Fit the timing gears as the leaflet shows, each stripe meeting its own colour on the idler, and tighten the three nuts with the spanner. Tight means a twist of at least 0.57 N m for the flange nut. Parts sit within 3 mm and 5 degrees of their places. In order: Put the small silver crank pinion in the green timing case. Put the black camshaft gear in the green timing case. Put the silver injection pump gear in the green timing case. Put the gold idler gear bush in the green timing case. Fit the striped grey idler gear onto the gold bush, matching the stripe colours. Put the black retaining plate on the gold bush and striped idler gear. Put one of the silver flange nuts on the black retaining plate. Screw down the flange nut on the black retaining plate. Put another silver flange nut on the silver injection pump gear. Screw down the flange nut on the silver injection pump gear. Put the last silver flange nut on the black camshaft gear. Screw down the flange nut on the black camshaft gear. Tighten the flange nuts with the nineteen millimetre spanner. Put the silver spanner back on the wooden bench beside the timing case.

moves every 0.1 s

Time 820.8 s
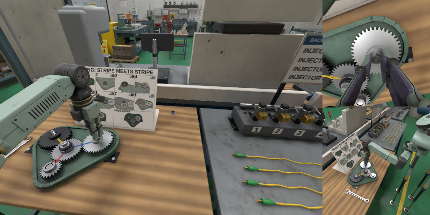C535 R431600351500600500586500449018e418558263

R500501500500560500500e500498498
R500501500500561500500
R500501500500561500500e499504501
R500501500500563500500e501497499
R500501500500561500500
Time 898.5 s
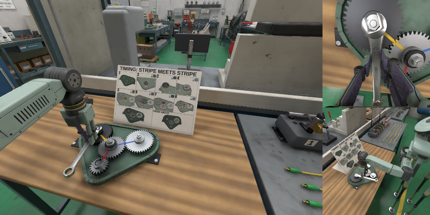C535 R428602345500600499600500492020e418553256

R497499500500504500500
R495499500500509500500
R493500501500512500500
R492500501500513500500
R492499501500514500500
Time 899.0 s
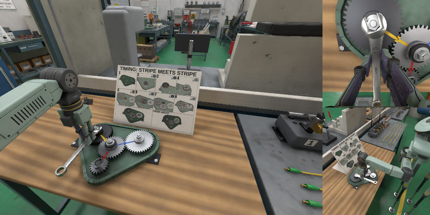C535 R425602345501600500597499476020e418554256

R492499502500513501500
R493499502500511501500
R495499502500509501500
R496499501500507501500
hold
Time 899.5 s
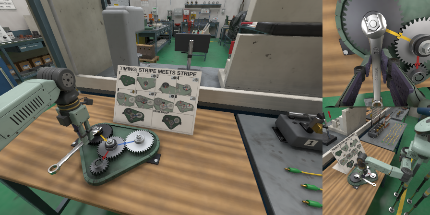C535 R423602346501600500593499464020e417556257

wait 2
R500499500500500501500
R501499499500497501500
R501499493
R501499486500497500500
R500495483
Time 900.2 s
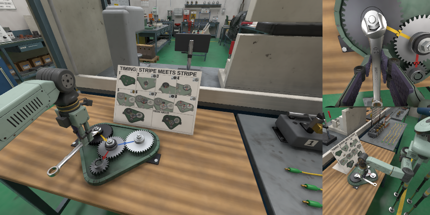C535 R423601343500600500594500467020e417555254

R500490485
R503482490
R510478495
R525483494499499500500
R539493492499498500500
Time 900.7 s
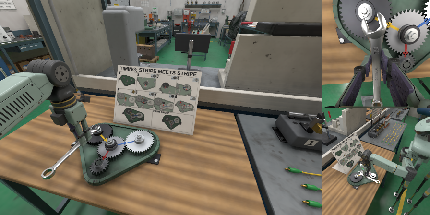C535 R428594338500600500595500468020e418551250

R548498490500498500500
R553499489500498500500
R556500488500497500500
R556500488499497499500e501499510
R554500489499498499500e498507516
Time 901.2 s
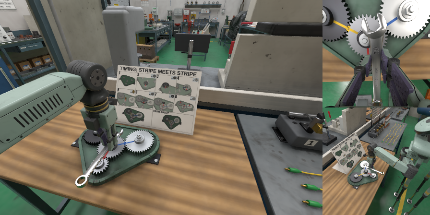C535 R455593332499600500596501473020e420547250

R550501490499498499500e500502516
R540507491
R527514494500499499500
R512519497
R504518500
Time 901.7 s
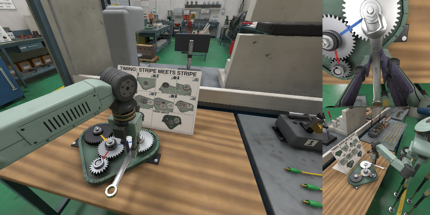C535 R473598328500600500597500475020e420548256

R500511500
R500504500
R500500500
hold
hold
R500499502
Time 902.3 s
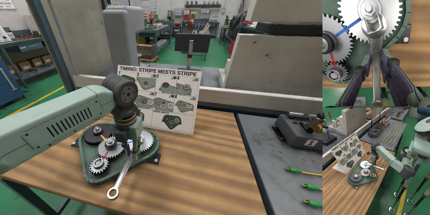C535 R473601328500600500597500475020e420549256

R500499503
R500500503
R500500503
R500499504
R500499504
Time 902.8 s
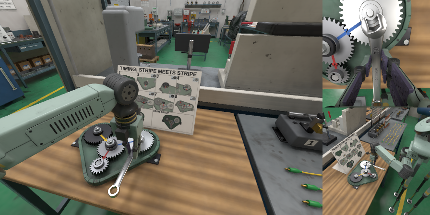C535 R473601330500600500597500475020e420549257

R500500504
R500500505
R500499506
R500499506
R500499506
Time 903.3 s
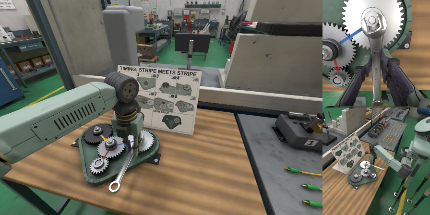C535 R473601333500600500597500475020e420549260

R500500506
R500500504
hold
hold
R497499501500505500500
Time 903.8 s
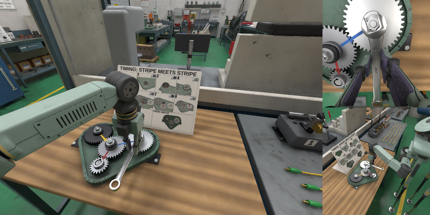C535 R473602334500600500597500474020e420549261

R495499502500509500500
R493499502500512500500
R493499503500514500500
R493499503500514500500
R493499504500514501500
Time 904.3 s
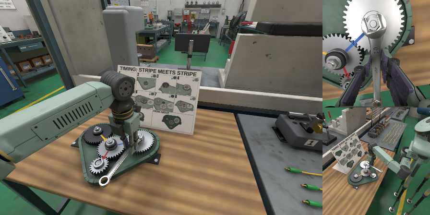C535 R470601335500600499590499456020e419552261

R494499503500512501500
R495499503501510500500
hold
hold
hold
R500499501500500501500
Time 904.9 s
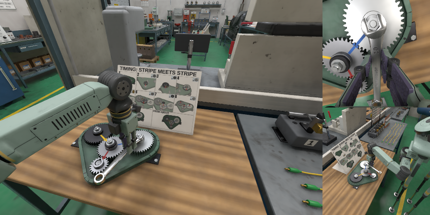C535 R468602336501600500586499449020e419554261

R501499499500498501500
R500499493501497501500
R499498486500497500500
R497494484
R496488486500500500500
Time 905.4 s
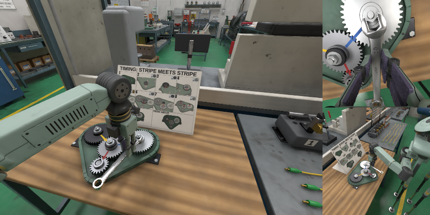C535 R468600331500600500588500452020e418553257

R493482492500503500500
R487478498499507500500
R473484503499515500500
R459494505500523500500e497507489
R448499506500530500500e497505484
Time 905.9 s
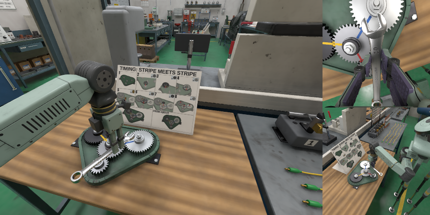C535 R457593330501600500576499435020e417554252

R445499506500532501500e500497484
R445499506500532501500e500499489
R448499506500530501500e500499492
R462506505500522500500e501497494
R475512503500514501500e500500495
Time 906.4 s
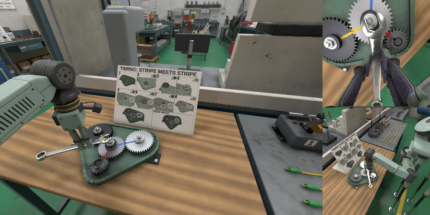C535 R431594333501600499532499405020e417554247

R488516501e498506497
R496515501501502501500e498507498
R500509501
R501503500
hold
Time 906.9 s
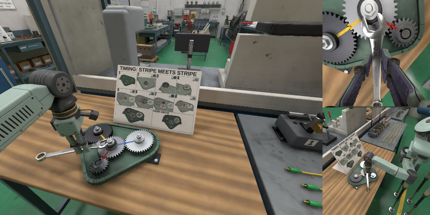C535 R428599333500600500527500404020e417556246

hold
hold
R501499501
R503499502
hold
R503500501
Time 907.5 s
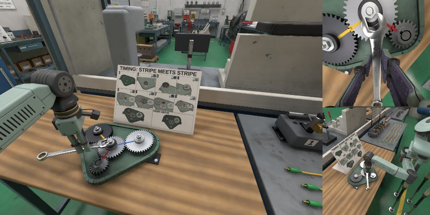C535 R428599334500600500527500404020e417556246

R503500501
R503500502
R504499503
R505499503
R505499503
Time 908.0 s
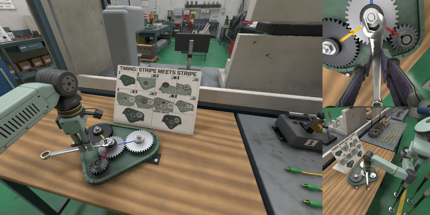C535 R431599335500600500527500404020e417556248

R505499503
R505499503
R505500503
hold
hold
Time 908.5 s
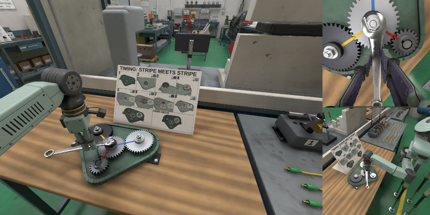C535 R433599337500600500527500404020e417556249

hold
R500499503500505500500
R499499505500509500500
R499499507500512500500
R499499508500514500500
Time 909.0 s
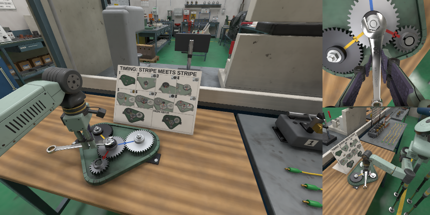C535 R432599339500600500515500401020e417557251

R499499508500514500500
R499499507500513500500
R500499506500511500500
R500499505500510500500
R500499504
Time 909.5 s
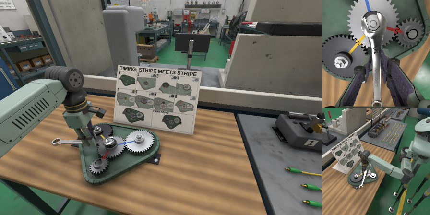C535 R432600341500600499499499400020e417558255

hold
hold
R501499499501499501500
R499499497501497501500
R493499495500496500500
R487498494
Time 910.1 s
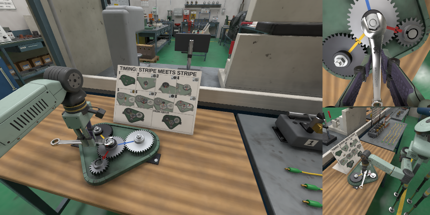C535 R430599340500600500501500400020e416558253

R485494495
R486489496
R487485499500495501500
R486485503500489501500
R478490508500480501500
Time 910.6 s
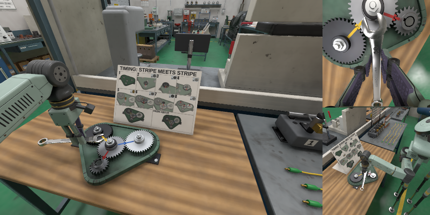C535 R423594340500600500509500400020e417555253

R469497512500471500500
R460500515501463500500
R456500517501458501500
R454499517500457502500
R454500518500457501500
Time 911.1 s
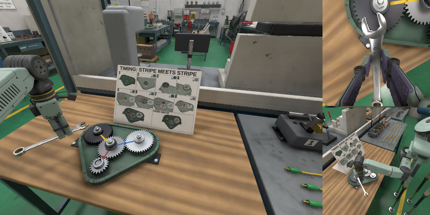C535 R403593347501600499569499427020e419553261

R457507516500459501500
R463516514500465502500
R474530510500475502500
R486539506501487501500
R494536502501495501500
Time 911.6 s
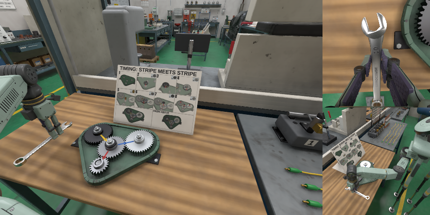C535 R386604353500600500596500473020e420558271

R498528500
R501517500
R501513500
R500509500
R500507499
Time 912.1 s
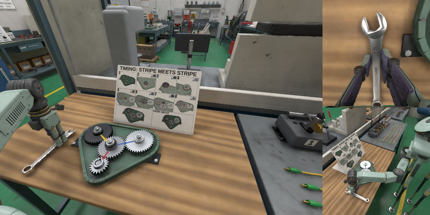C535 R386614354500600500596500474020e418563269

R500504499
R500503500
hold
hold
hold
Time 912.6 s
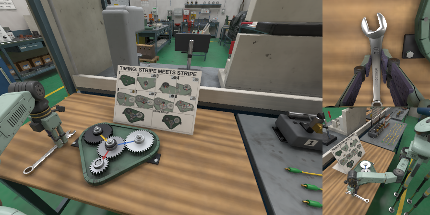C535 R386616353500600500596500474020e418564269

R500500500500499500515
hold
hold
hold
hold
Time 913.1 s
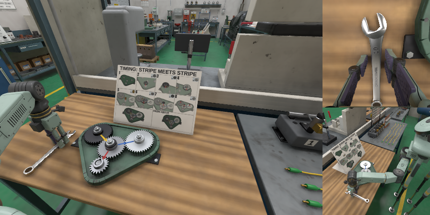C535 R386616354500600500597500475035e418564269

hold
R500498499
R500490500
R500479500500500500513
R500469500
R500462500500500500524
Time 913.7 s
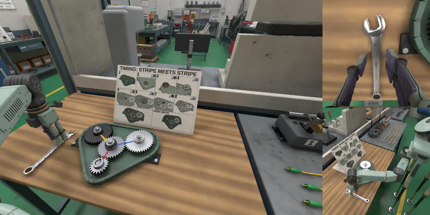C535 R386608353500600500597500475043e419560270

R501460500
R500461501500500500518
R500466501
R500473500
R500485500
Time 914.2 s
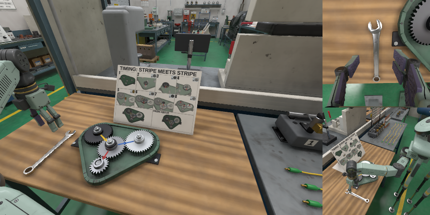C535 R386590353500600500597500474069e423552274

R500495500
hold
hold
hold
hold
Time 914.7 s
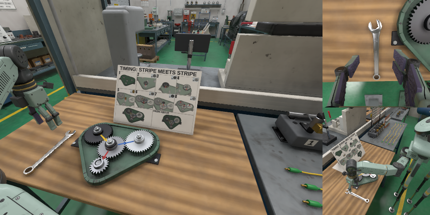C535 R386588353500600500597500474069e423551274

hold
hold
hold
hold
hold
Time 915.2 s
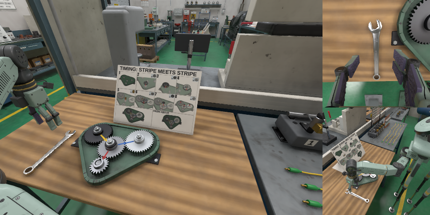C535 R386588353500600500597500474069e423551274

done
